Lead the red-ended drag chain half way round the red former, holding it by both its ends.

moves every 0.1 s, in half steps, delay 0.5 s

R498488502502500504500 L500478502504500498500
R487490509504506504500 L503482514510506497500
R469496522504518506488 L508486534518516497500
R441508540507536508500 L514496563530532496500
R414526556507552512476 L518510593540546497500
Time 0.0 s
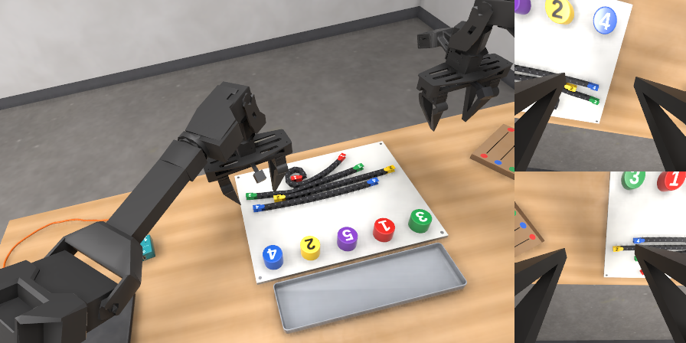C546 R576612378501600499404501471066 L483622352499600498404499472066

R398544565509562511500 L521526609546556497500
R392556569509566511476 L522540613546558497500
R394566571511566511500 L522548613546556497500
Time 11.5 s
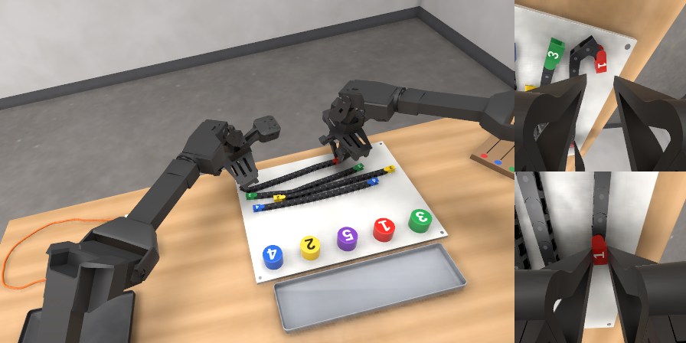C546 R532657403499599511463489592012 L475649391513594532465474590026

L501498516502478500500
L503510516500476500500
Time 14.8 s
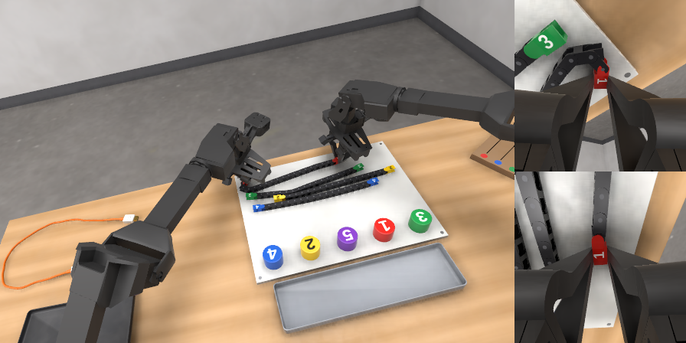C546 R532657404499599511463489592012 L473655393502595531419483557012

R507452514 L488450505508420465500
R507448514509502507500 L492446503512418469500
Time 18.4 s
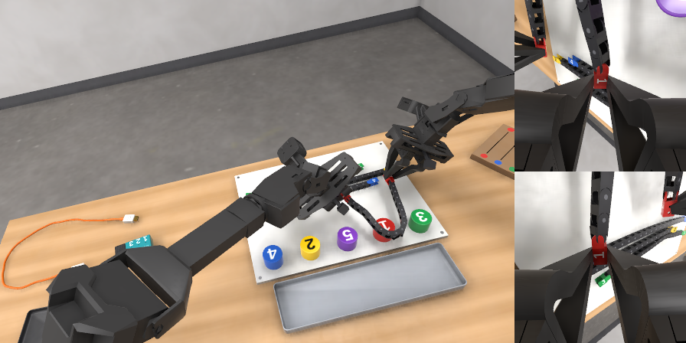C546 R551646375447585495416447485012 L529644365548577543421559483012

R498510502500498502500 L494502502502500498500
R500524504 L492516503502502500500
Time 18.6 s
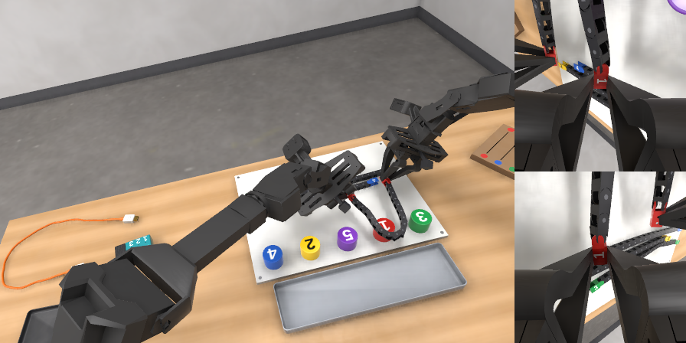C546 R550646374447584491418447481012 L531644366551577540421560486012

R504536504 L490526501
R502538504 L494528506
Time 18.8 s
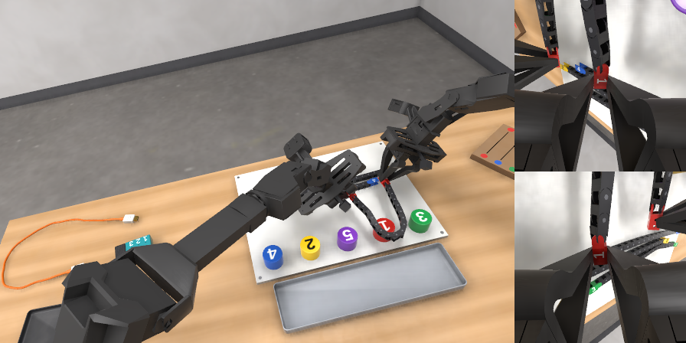C546 R549646374447584491418446480012 L531644366551576539421560486012

R496536504 L499524512
R487524509 L505514520504500496500
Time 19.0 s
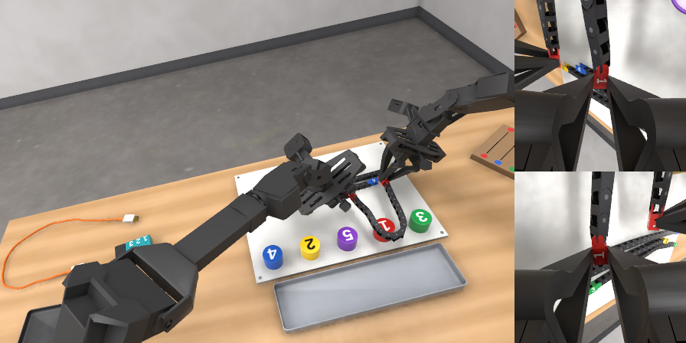C546 R549646374447584491418446479012 L531644366552576539421560487012

R475512514502500504500 L510502525
R469504516 L514488533
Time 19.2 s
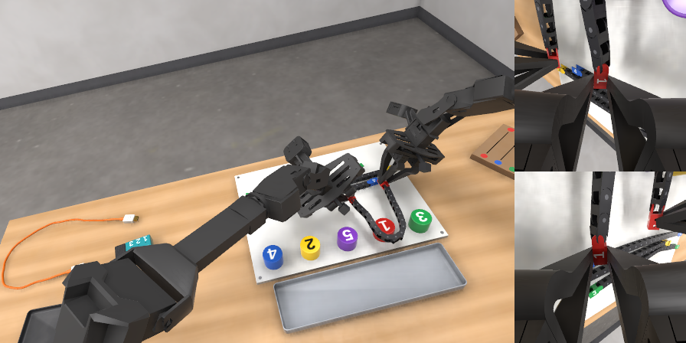C546 R549648373447584490418446479012 L531647365551577538421560487012

R463498518504500506500 L516482537506498496500
R467496518 L514482535
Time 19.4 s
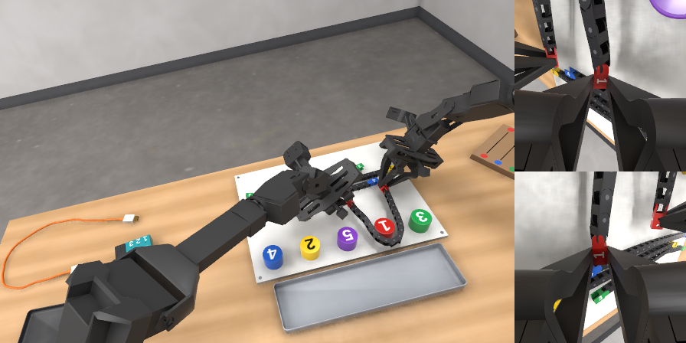C546 R549652374447584490418446479012 L530650365551577538420559488012

R471494516504500504500 L514482531
R475490516 L512478527
